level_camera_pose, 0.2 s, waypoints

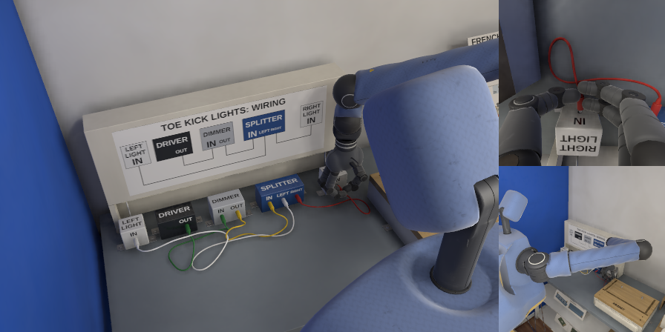R 228 997 1085, 0 100 -2, -95 0 -31, 0, tips 0 -14 159, 15 3 159, -15 12 160. Base. Camera 1030, -4 63 78, 100 6 0
R557749521500600498405500469000t500500500i500500500m500500500 B500500500

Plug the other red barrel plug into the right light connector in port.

R557750523500600499405500469000t500515490i500489493m500486492
